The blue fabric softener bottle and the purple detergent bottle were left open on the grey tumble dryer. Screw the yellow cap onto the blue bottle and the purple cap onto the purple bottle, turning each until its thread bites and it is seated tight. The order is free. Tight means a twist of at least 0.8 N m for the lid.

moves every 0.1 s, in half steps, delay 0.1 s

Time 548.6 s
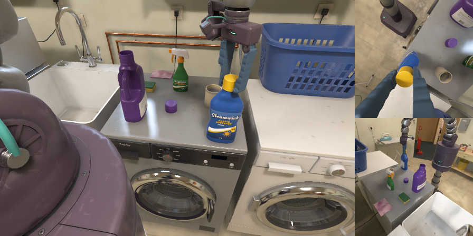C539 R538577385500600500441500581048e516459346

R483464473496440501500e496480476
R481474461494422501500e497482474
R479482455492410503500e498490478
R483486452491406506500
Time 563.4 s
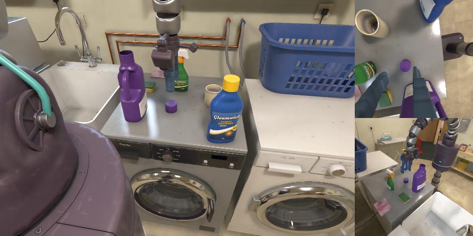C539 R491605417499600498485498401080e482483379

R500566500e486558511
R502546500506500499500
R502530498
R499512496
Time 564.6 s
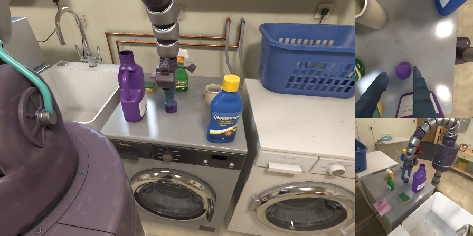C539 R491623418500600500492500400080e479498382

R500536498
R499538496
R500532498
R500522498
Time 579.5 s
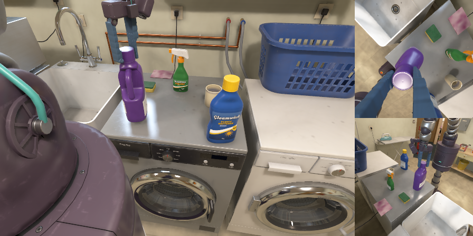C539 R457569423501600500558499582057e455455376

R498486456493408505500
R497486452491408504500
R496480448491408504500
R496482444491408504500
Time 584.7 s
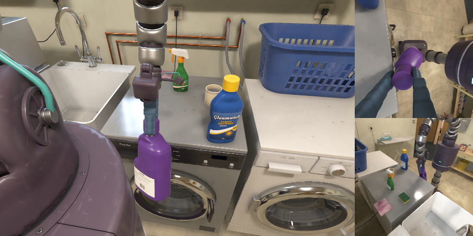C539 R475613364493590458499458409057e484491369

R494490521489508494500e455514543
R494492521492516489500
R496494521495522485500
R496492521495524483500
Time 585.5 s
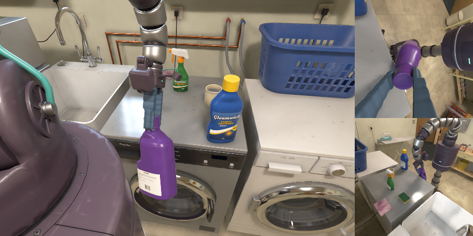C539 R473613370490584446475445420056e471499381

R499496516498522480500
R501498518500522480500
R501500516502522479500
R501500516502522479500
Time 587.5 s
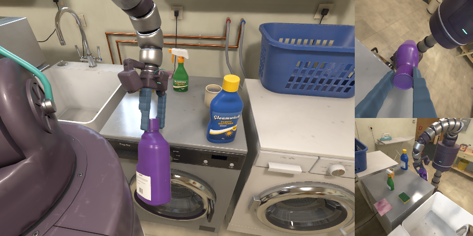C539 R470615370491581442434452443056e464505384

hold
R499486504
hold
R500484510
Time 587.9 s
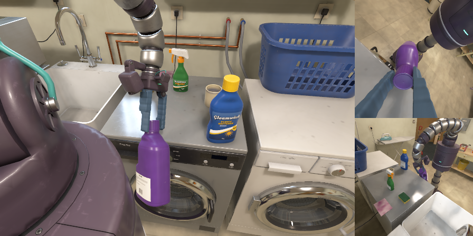C539 R470616369490581443436451441056e465505383

hold
R502484510500500498500
R500478512500498500500
R501472514500496500500
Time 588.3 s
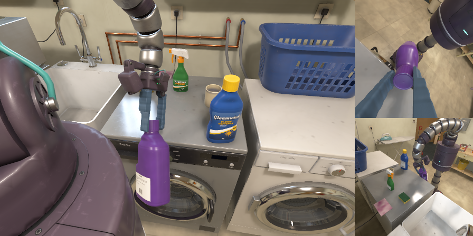C539 R470616369491582443436451441056e465504383

R503464516500496500500
R505462517502492502500
R504462522503488506500
R504468522501490506500
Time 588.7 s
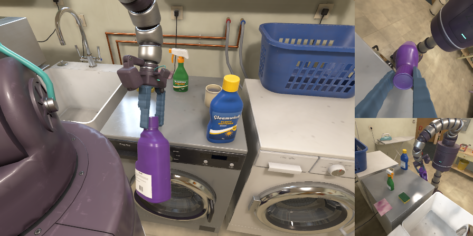C539 R470612370492582444441451437056e466500382

R504474524500494502500
R504482522500496500500
R504490520
R503498518503504493500
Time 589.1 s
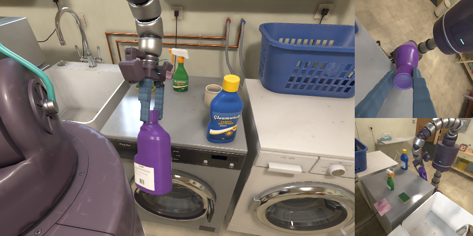C539 R470608374491582444449448432056e466498384

R503502518504508491500
R503506518506512487500
R503506518507516484500
R503506518509518480500
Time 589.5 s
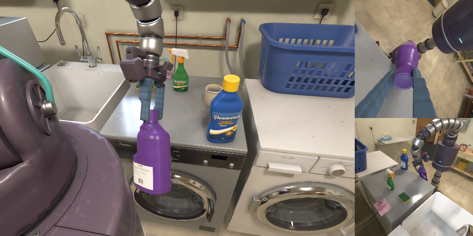C539 R470608374490581442446447434056e465500385

R503506518507518480500
R503506518507518480500
R503506518507520480500
R506506521508518478500
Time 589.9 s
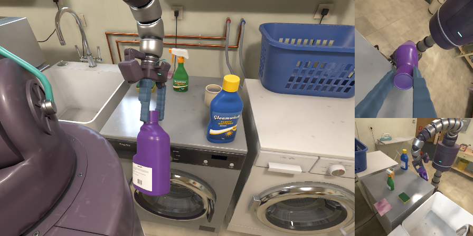C539 R470609374489581443437450441056e465501385

R508506521509516480500
R510508523509512482500
R512508522
Re485490486
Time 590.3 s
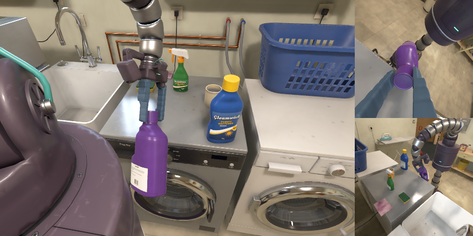C539 R469609374488581442430452447056e464502385

hold
hold
R512506520512504488500
R511504516513502492500
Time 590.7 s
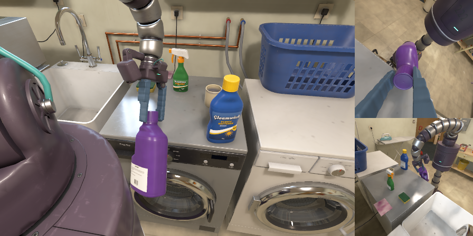C539 R469609374489581442430452447056e464502385

R510500508514500499500
R507494503515498505500
R501486494516496509500e555450465
R496476489516494511500e562446464
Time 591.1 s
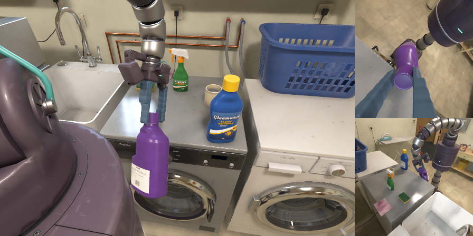C539 R470610372487584447434453441056e469498381

R495464485516492511500e563442458
R494454479514492510500e556446463
R496442480512494508500e548444463
R495430485508496509500
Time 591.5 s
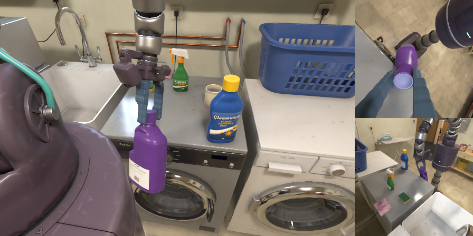C539 R469606370488591461443461428056e482484370

R494418487507496507500
R492408489509496504500
R490404490511498502500
R488402482511500502500
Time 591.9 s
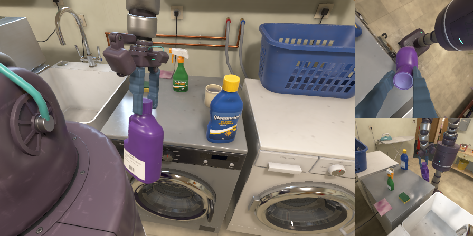C539 R467591367488595472447470421056e489468357

R488398478511500504500e510426431
R488398478514498501500e500426425
R486410488516492501500e497438429
R488424500515482503500e500456447
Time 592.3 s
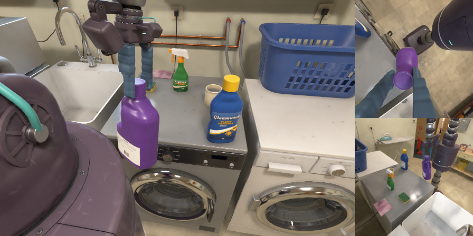C539 R465572362490598485448482417056e489450340

R488446523509466506500e505482481
R492468542511452504500
R492484556511442502500
R494490568511434502500
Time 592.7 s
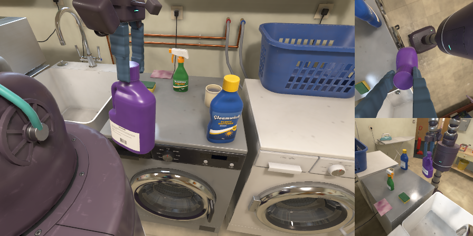C539 R463562365490599489470487406056e489445334

R495494572509432502500
R494496576511432502500
R492496579513432502500
R493492583511430502500
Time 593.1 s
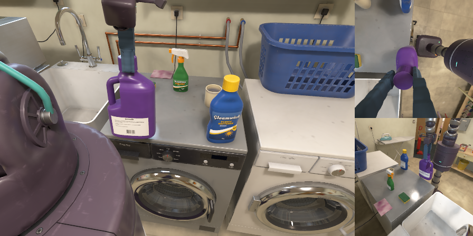C539 R462563381492599487520489403056e485451346

R493492585511432502500
R493494585511432502500e439500556
R492492587511432502500
R490494589509430502500
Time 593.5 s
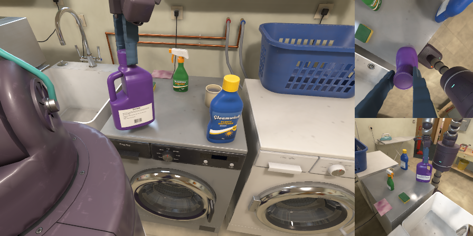C539 R461564398495599487566493425056e473455360

R487494586507434503500
R488498577507442503500
R490500557506458501500
R492496536506472501500
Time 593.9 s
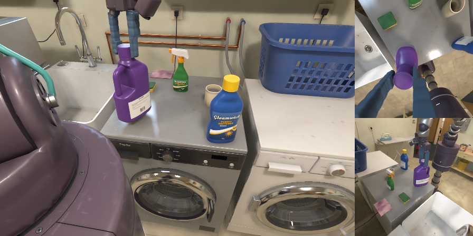C539 R459566416498599486594497465056e457462374

R492492524503480504500e497494525
R494496513501488506500e511490526
R501500504e517496515
hold
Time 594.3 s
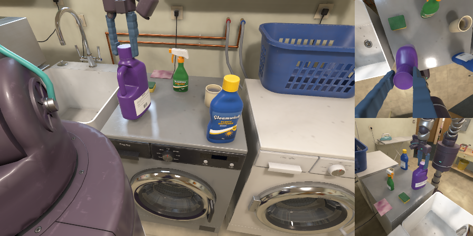C539 R457569422502599489598496481056e454463379

R502484498
hold
R502486498498500502500
hold
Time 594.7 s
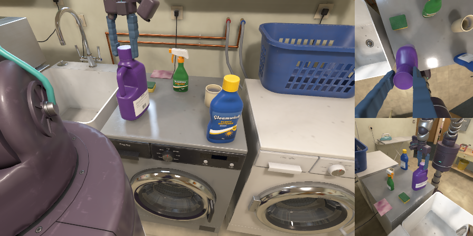C539 R457569423500599489598498480056e455462380

hold
R502486500501500504500
R502486498
R502486498499500504500
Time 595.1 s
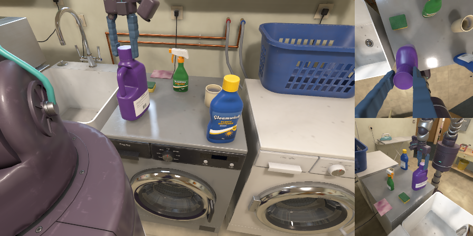C539 R457569423500599489598498481056e455463380

hold
R501490496501500504500
R501496494505500503500
R502498489507502505500
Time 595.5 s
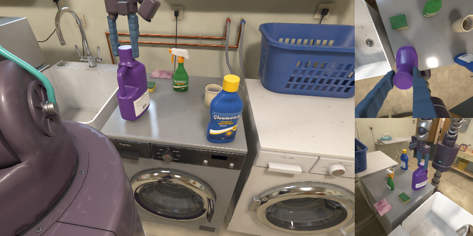C539 R457570423499599489598499481056e456463380

R500500490505502507500
R501498492503502508500
R499494496
R500490498
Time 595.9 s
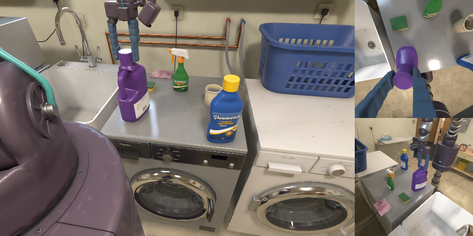C539 R458573421498600494598501480056e459461377

hold
hold
hold
hold
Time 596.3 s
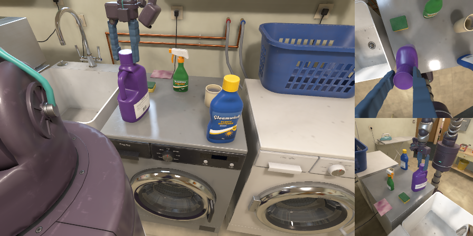C539 R458573421498600494598501480056e460462377

R500498498502500500524
hold
hold
hold
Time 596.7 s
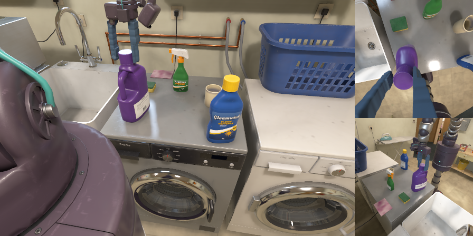C539 R458573422499600495598500480073e459461377

hold
R501494496
R503490495
R507472495
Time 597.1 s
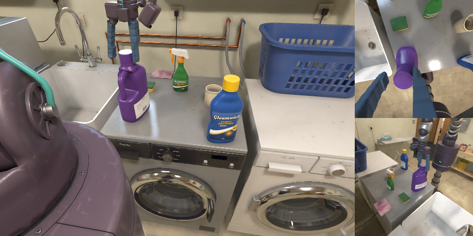C539 R458573421498600495598501480080e460461377

R508450497
R505428495
R502420491502502500500
R500428478508510501500
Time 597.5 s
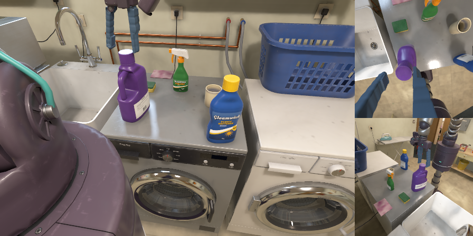C539 R459561421498600496598501480080e461455374

R500440465516516501500
R504452455520520500500e538444418
R501458451523524502500e544454408
R496462454525524505500e538458408
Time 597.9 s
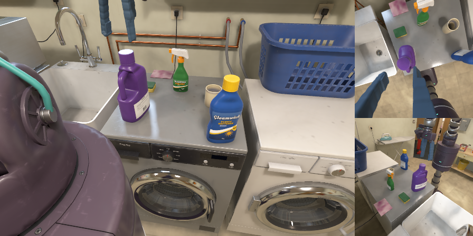C539 R459550413500599511595504468080e466442359

R496464454526522507500e524460410
R497472460520518507500e513470428
R497480470511512506500e509482451
R498488488505506505500
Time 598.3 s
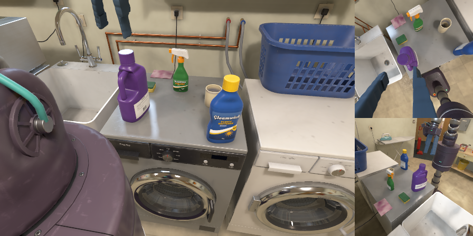C539 R459544404501596528589513455080e469432339

R499496492
hold
hold
hold
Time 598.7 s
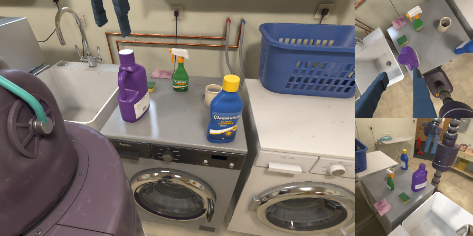C539 R458543403499596529588515454080e470431336

hold
hold
hold
hold
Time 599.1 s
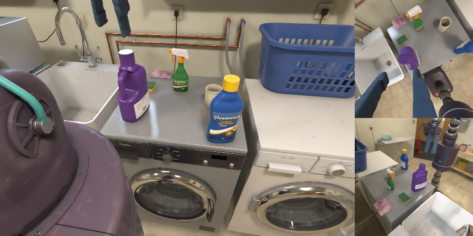C539 R458543403499596529588515454080e470431336

hold
hold
hold
hold
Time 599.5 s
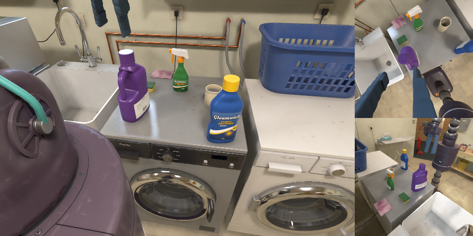C539 R458543403499596529588515454080e470431336

done
